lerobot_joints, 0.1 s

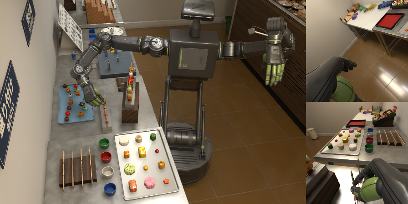R joints 61 97 -72 81 147 -64 -27, 382 -484 124, -11 63 -77, 99 16 -1, 0, tips 15 38 124, 16 53 125, 6 44 69, -10 41 62, -21 40 56. L joints 132 51 -87 85 93 -97 34, 481 289 431, 0 0 -100, -100 0 0, 96, tips 15 12 123, 21 -106 124, 4 -106 125, -13 -107 122, -28 -104 102. Torso joints 344. Base. Camera 1628 -174 1161, -78 -3 -63, -6 100 3
{"right_j1.pos": 61.4, "right_j2.pos": 96.6, "right_j3.pos": -71.9, "right_j4.pos": 81.1, "right_j5.pos": 146.7, "right_j6.pos": -64.4, "right_j7.pos": -27.4, "right_grip.pos": 0, "right_thumb_x.pos": 15.2, "right_thumb_y.pos": 38.0, "right_thumb_z.pos": 124.2, "right_index_x.pos": 16.4, "right_index_y.pos": 53.0, "right_index_z.pos": 125.3, "right_middle_x.pos": 6.2, "right_middle_y.pos": 43.8, "right_middle_z.pos": 69.5, "right_ring_x.pos": -9.7, "right_ring_y.pos": 40.6, "right_ring_z.pos": 62.1, "right_little_x.pos": -21.4, "right_little_y.pos": 40.0, "right_little_z.pos": 56.1, "left_j1.pos": 131.8, "left_j2.pos": 51.2, "left_j3.pos": -86.6, "left_j4.pos": 85.4, "left_j5.pos": 92.5, "left_j6.pos": -97.4, "left_j7.pos": 34.5, "left_grip.pos": 100, "left_thumb_x.pos": 15.1, "left_thumb_y.pos": 12.0, "left_thumb_z.pos": 123.1, "left_index_x.pos": 21.1, "left_index_y.pos": -105.6, "left_index_z.pos": 124.2, "left_middle_x.pos": 4.0, "left_middle_y.pos": -106.2, "left_middle_z.pos": 125.3, "left_ring_x.pos": -12.5, "left_ring_y.pos": -106.9, "left_ring_z.pos": 121.5, "left_little_x.pos": -28.1, "left_little_y.pos": -104.4, "left_little_z.pos": 102.2, "t1.pos": 343.5, "forward.pos": 0.0, "left.pos": 0.0, "turn_left.pos": 0.0}

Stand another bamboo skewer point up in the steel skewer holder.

{"right_j1.pos": 60.9, "right_j2.pos": 96.2, "right_j3.pos": -72.7, "right_j4.pos": 80.7, "right_j5.pos": 147.2, "right_j6.pos": -63.7, "right_j7.pos": -28.5, "right_grip.pos": 0, "right_thumb_x.pos": 15.0, "right_thumb_y.pos": 40.1, "right_thumb_z.pos": 123.5, "right_index_x.pos": 16.8, "right_index_y.pos": 50.8, "right_index_z.pos": 124.8, "right_middle_x.pos": 6.2, "right_middle_y.pos": 43.8, "right_middle_z.pos": 70.0, "right_ring_x.pos": -9.7, "right_ring_y.pos": 40.6, "right_ring_z.pos": 62.0, "right_little_x.pos": -20.9, "right_little_y.pos": 39.6, "right_little_z.pos": 56.1, "left_j1.pos": 131.8, "left_j2.pos": 51.1, "left_j3.pos": -86.6, "left_j4.pos": 85.3, "left_j5.pos": 92.5, "left_j6.pos": -97.4, "left_j7.pos": 34.5, "left_grip.pos": 100, "left_thumb_x.pos": 15.1, "left_thumb_y.pos": 12.0, "left_thumb_z.pos": 123.1, "left_index_x.pos": 21.1, "left_index_y.pos": -105.6, "left_index_z.pos": 124.2, "left_middle_x.pos": 4.0, "left_middle_y.pos": -106.2, "left_middle_z.pos": 125.3, "left_ring_x.pos": -12.5, "left_ring_y.pos": -106.9, "left_ring_z.pos": 121.5, "left_little_x.pos": -28.1, "left_little_y.pos": -104.4, "left_little_z.pos": 102.2, "t1.pos": 343.5, "forward.pos": 0.0, "left.pos": 0.0, "turn_left.pos": 0.0}
